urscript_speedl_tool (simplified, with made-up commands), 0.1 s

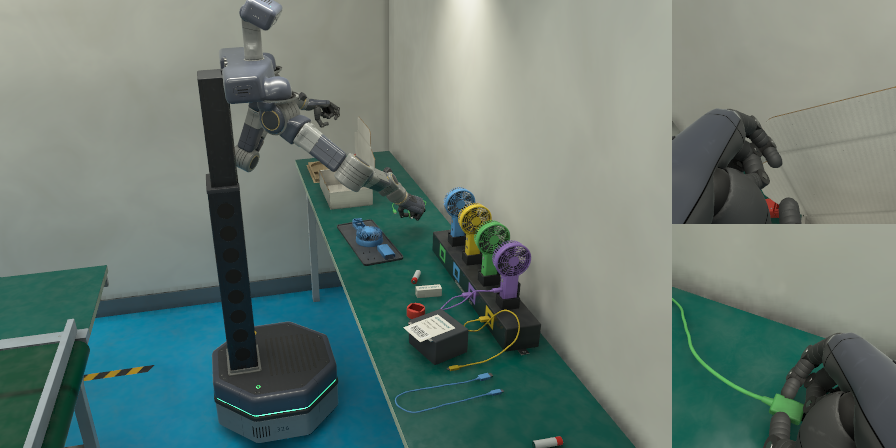R 244 1004 2152, -6 91 41, 99 0 15, 5, tips 18 32 106, 19 60 108, 7 45 63, -10 43 56, -22 42 51. L -41 746 2536, 46 88 -7, -78 37 -51, 17, tips 17 -25 106, 17 -70 108, 6 -44 74, -10 -40 66, -22 -39 59. Base. Camera 1051, -2 43 90, 100 4 0

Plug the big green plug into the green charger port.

right: speedl(in_tool([-0.183, -0.074, -0.009, -0.01, -0.01, -0.09]), a=5)
right: rq_move(255)
right: set_thumb([-0.010, -0.040, 0.010])
right: set_index([-0.004, 0.039, 0.020])
right: set_middle([0.000, 0.012, -0.016])
right: set_ring([0.000, 0.000, 0.000])
right: set_little([0.000, 0.000, 0.000])
left: speedl(in_tool([0.000, 0.000, 0.000, 0.00, 0.00, 0.00]), a=5)
left: rq_move(209)
left: set_thumb([0.000, 0.000, 0.000])
left: set_index([0.000, 0.000, 0.000])
left: set_middle([0.000, 0.000, 0.000])
left: set_ring([0.000, 0.000, 0.000])
left: set_little([0.000, 0.000, 0.000])
set_base([0.000, 0.000, 0.00])
